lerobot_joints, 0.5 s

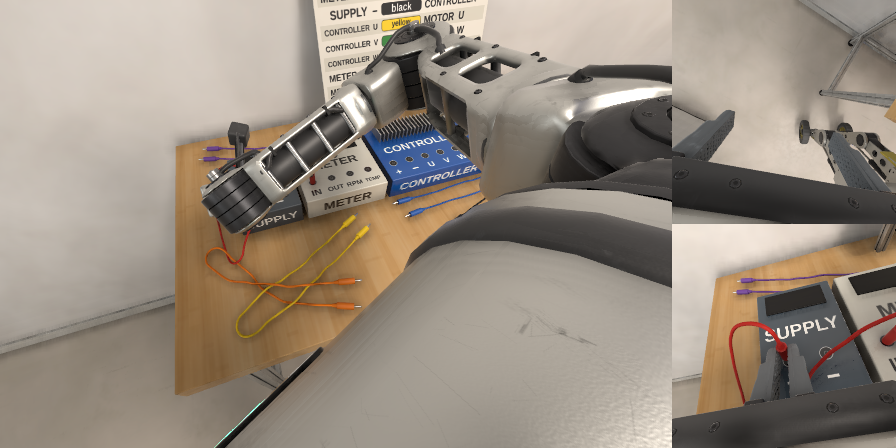R joints 77 36 -105 119 23 -96 114, 472 -171 95, 70 -31 -65, -41 -91 0, 11. L joints -25 66 52 127 84 -111 11, 294 428 216, 20 -3 -98, -15 -99 0, 110. Torso joints 476. Base. Head -43 54. Camera 93 -49 479, 43 -39 -81, -68 -73 0
{"right_j1.pos": 76.5, "right_j2.pos": 36.4, "right_j3.pos": -104.6, "right_j4.pos": 119.1, "right_j5.pos": 23.1, "right_j6.pos": -96.0, "right_j7.pos": 114.1, "right_grip.pos": 10, "left_j1.pos": -25.0, "left_j2.pos": 66.3, "left_j3.pos": 51.7, "left_j4.pos": 126.6, "left_j5.pos": 83.7, "left_j6.pos": -110.8, "left_j7.pos": 10.8, "left_grip.pos": 100, "t1.pos": 476.0, "forward.pos": 0.0, "left.pos": 0.0, "turn_left.pos": 0.0, "pan.pos": -42.7, "tilt.pos": 54.4}

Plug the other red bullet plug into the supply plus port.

{"right_j1.pos": 75.0, "right_j2.pos": 36.2, "right_j3.pos": -105.4, "right_j4.pos": 117.9, "right_j5.pos": 21.4, "right_j6.pos": -94.9, "right_j7.pos": 114.7, "right_grip.pos": 0, "left_j1.pos": -24.9, "left_j2.pos": 66.4, "left_j3.pos": 51.6, "left_j4.pos": 126.6, "left_j5.pos": 83.7, "left_j6.pos": -110.8, "left_j7.pos": 10.8, "left_grip.pos": 100, "t1.pos": 476.0, "forward.pos": 0.0, "left.pos": 0.0, "turn_left.pos": 0.0, "pan.pos": -42.7, "tilt.pos": 54.4}
